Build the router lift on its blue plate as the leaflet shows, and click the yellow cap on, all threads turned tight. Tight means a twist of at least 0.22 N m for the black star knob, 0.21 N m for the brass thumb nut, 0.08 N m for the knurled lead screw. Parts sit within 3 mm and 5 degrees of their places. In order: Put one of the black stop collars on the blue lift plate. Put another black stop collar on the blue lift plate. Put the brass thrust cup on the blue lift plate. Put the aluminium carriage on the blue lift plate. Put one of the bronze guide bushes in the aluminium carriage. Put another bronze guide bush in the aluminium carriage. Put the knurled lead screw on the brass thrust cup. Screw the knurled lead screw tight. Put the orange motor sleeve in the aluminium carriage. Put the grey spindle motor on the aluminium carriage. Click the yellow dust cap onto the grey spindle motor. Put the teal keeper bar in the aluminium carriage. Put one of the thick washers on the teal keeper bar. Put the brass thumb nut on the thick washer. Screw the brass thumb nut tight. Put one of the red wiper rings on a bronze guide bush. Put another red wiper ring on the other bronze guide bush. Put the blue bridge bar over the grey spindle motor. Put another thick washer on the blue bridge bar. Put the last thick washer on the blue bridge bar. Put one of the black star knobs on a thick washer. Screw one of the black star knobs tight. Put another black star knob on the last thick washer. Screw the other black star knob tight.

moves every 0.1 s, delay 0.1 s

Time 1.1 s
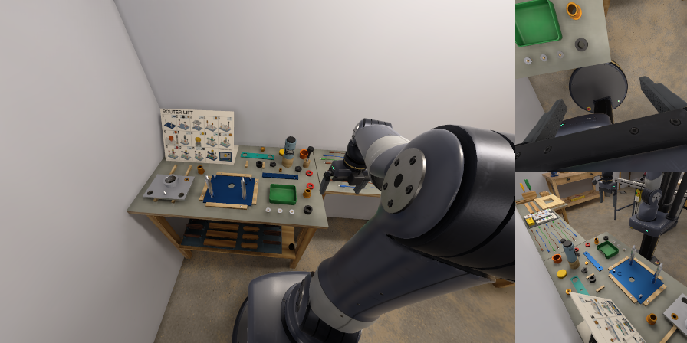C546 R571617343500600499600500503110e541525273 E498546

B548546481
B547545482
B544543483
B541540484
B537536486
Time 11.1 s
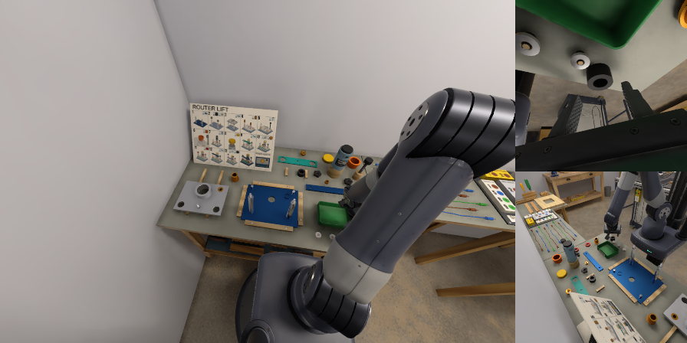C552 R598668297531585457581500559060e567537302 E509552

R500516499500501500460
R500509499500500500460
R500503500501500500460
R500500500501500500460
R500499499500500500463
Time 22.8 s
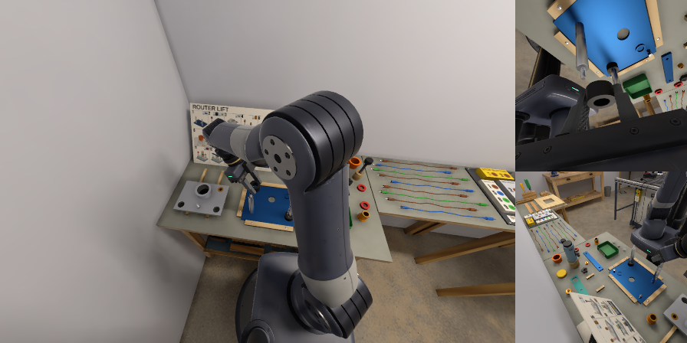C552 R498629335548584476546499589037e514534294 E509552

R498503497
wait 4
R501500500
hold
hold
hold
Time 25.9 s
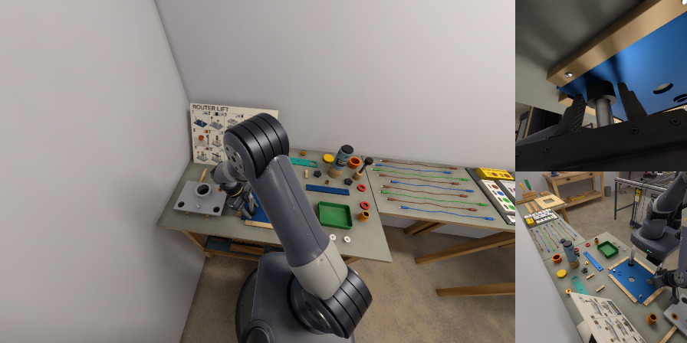C552 R497671334547585476547500589050e500552311 E509552

R485471508500501500500
R482459510501503502500
R484452512502507504490
R493447517504511506500
R507447521505514508500
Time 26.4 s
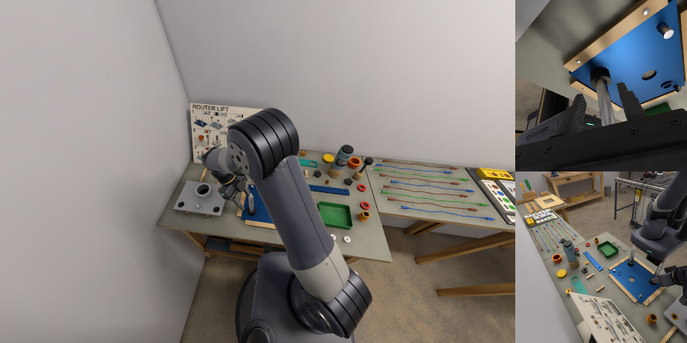C552 R489654339543587475551500586044e504546306 E509552

R527457524506516509500
R544473525508517509500
R554489523509517508500
R559499521509518508500
R559507520510519507500
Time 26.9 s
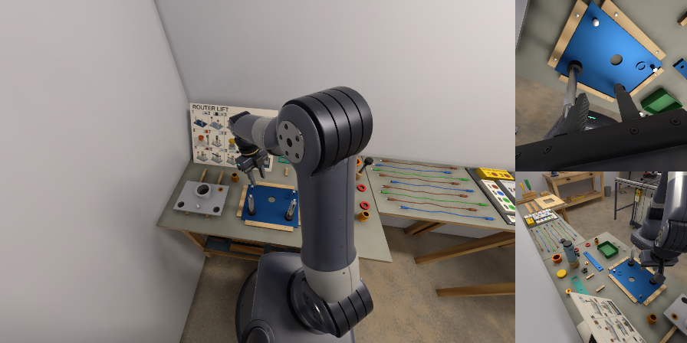C552 R506635351521595477575500567040e524535300 E509552

R560512519512520507500
R559515517512519506500
R561517516513519505500
R560519516513519504500
R560521516513518503500
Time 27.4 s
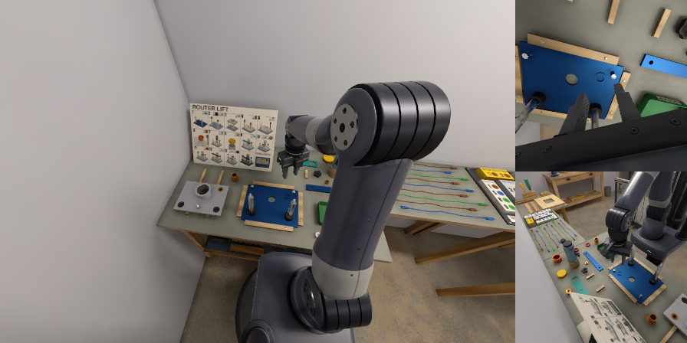C552 R541643362501600496595500532040e543532299 E509552

R560523515512518502500
R559524514511517501500
R558526514511516500500
R556527512510514499500
R547525510508511499500
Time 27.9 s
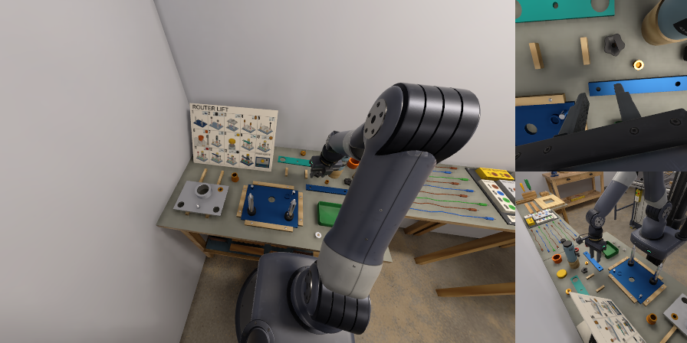C552 R571655370499599516600501502040e555536305 E509552

R534521507506508499500
R518512504
R505504501501501499500
hold
hold
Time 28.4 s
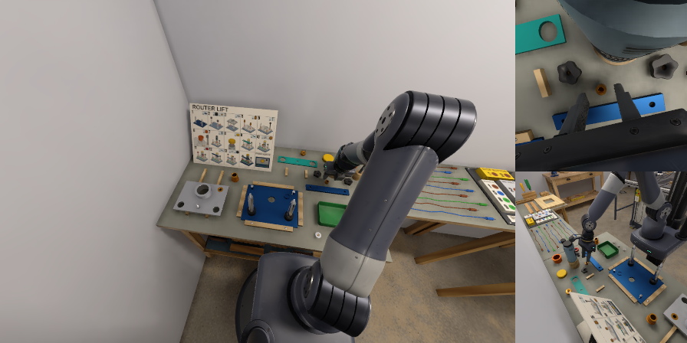C552 R586664373503597525599500489040e564541310 E509552

hold
hold
hold
R499499499
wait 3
R500510502
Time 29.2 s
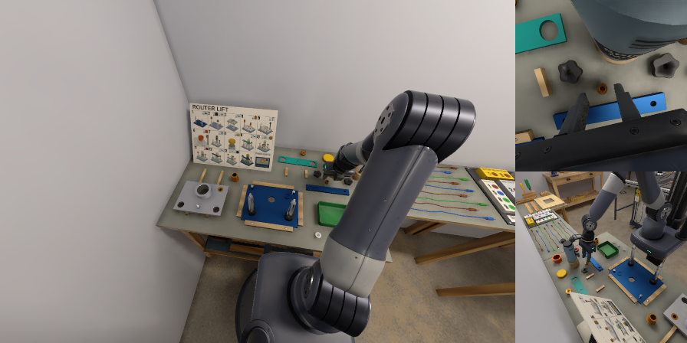C552 R586664373503597525599500490040e564541310 E509552

R501519503
R501519502
R500513500
R500507499
hold
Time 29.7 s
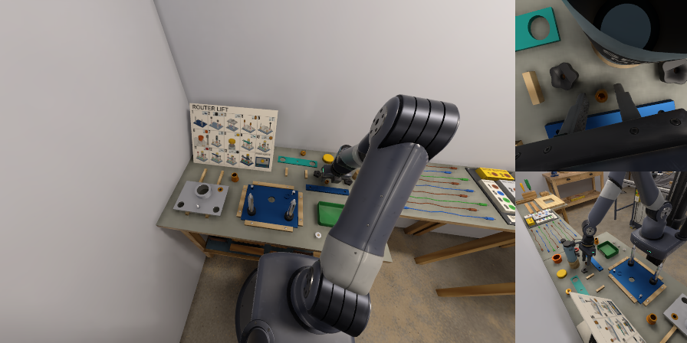C552 R586672374503597525599500490040e566546315 E509552

R500499499
R500499499501500500460
R500499499
hold
hold
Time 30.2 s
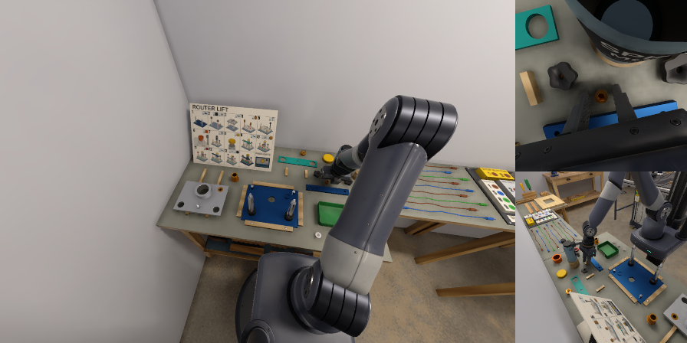C552 R586672374503597526599500490025e566546315 E509552

hold
hold
hold
hold
R495486498500502500500
R487474495500505500500
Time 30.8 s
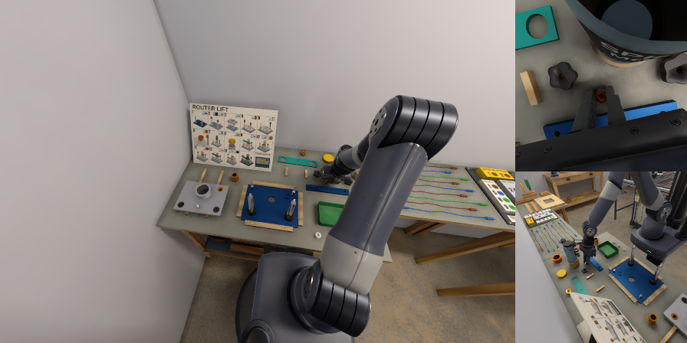C552 R585670374503597526599500488017e565544314 E509552

R472472488500510500500
R458477482500514500500
R450482479500516500500
R449488479500518501500
R448493479500519501500
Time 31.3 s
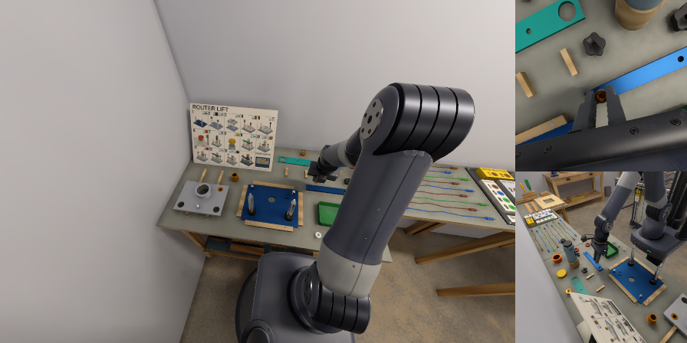C552 R566659366510596524594499466017e553535304 E509552

R448497478500519501500
R448502478500518501500
R451508479500516501500
R465516485500511501500
R481520491499507501500
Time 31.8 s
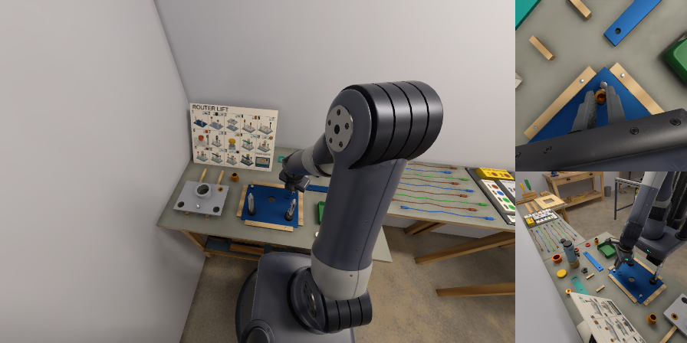C552 R538661355518596521578499438017e535533300 E509552

R493514496499504501500
R498505499
hold
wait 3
R502499500
hold
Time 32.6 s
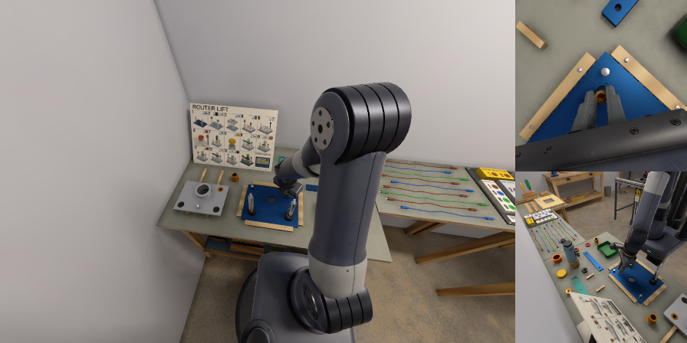C552 R536665354518597519576499435017e533534303 E509552

hold
hold
R501505499
R501510499
R501512499
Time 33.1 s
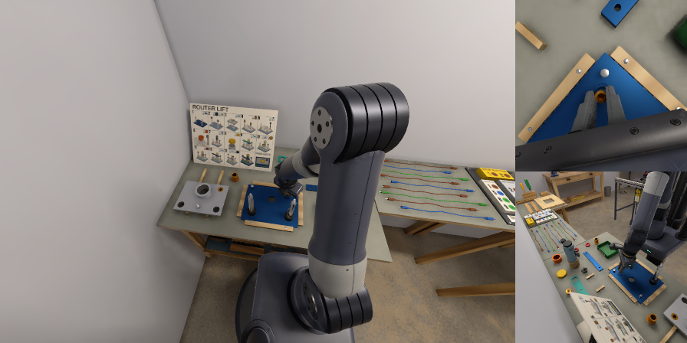C552 R536667354518597519576499435017e533535304 E509552

R500510499
R500505499
hold
hold
R501500499500500501513
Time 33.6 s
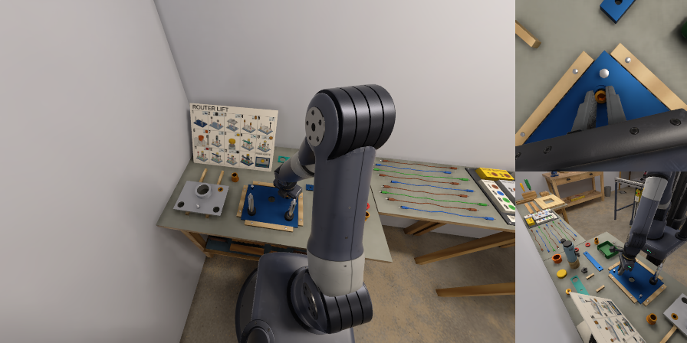C552 R536670354518596520576499435017e533537307 E509552

hold
hold
hold
hold
hold
R497485497
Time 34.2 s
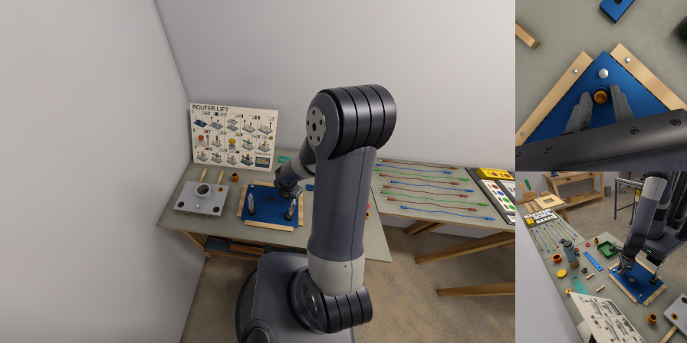C552 R536670354517597519576500435030e533537307 E509552

R491470495500500499540
R475463496500500500540
R459465498500500500540
R449472500499502500540
R445479502499505501540
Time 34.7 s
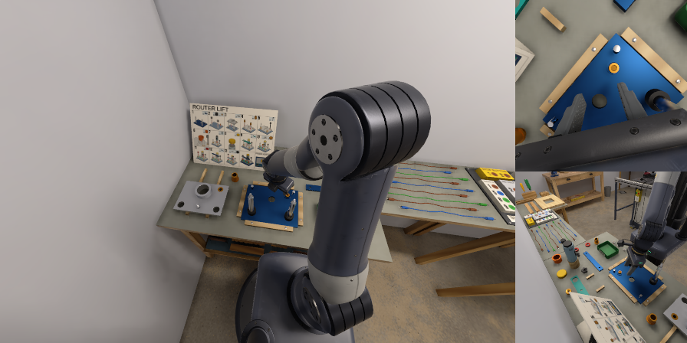C552 R522654353518596520576499435054e531531295 E509552

R442484503498511503540
R441488502497517504500
R440491502496522505500
R441494503496524505500
R440496504497526506500
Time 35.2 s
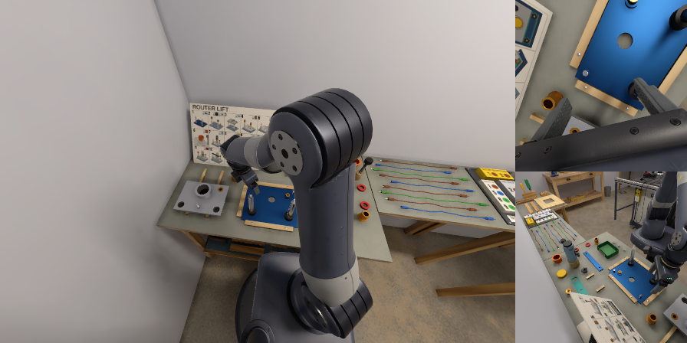C552 R490647354517598510553500415098e519534295 E509552

R440498503498526507500
R440500503498526507500
R439503505499525507500
R441509506500524507500
R445514505500522506500
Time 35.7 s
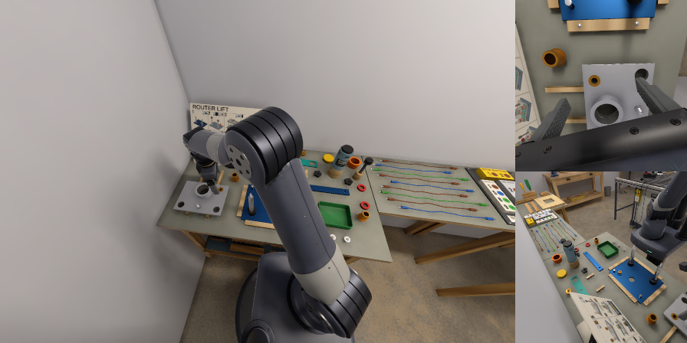C552 R453648357506600500502500400098e500547304 E509552

R459520504500516505500
R475522502501511504500
R490514501
R498504500
R501500500500500501500
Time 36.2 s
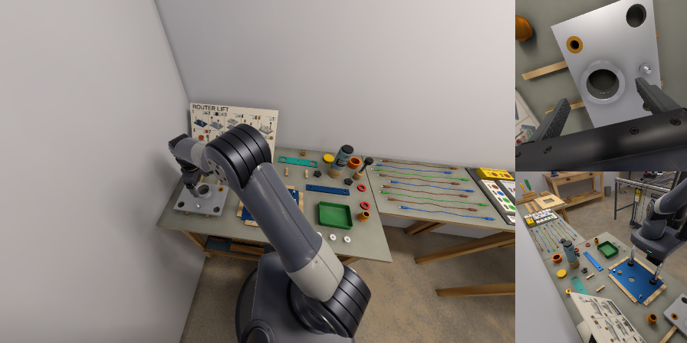C552 R440656358501600500484500401098e492556307 E509552

hold
R502501500
R503512498
R503523496
R502524496
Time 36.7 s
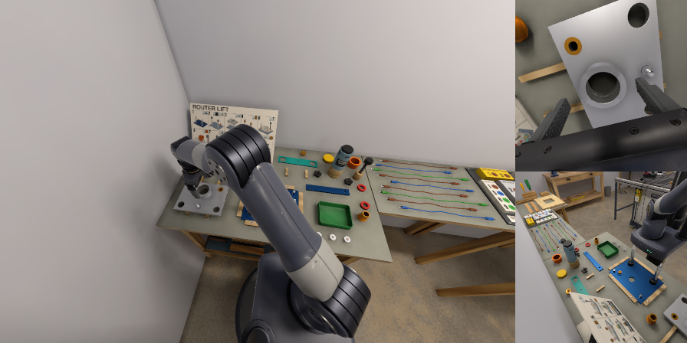C552 R440661358501600500484500401098e491557308 E509552

R502520498
R502511499
R501502500
hold
R500499499500500500460
R500499499500500500460
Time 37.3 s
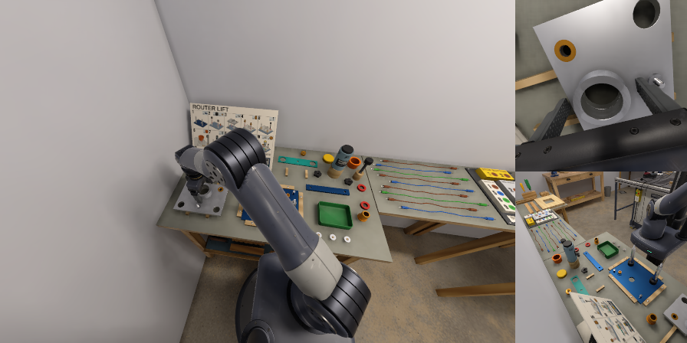C552 R441667357501600500484500401098e490560309 E509552

R501499500500500500460
R501499500500500500460
R501499499500500500460
R501499499500500500490
R501499499500500500490
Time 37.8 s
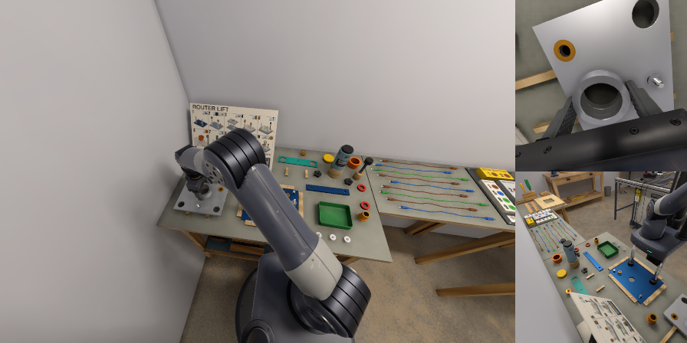C552 R441667357501600500484500401072e490560309 E509552

R501499499500500500490
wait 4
R501485499
R501469499
R503452500
R509443499
R518443498500500501500
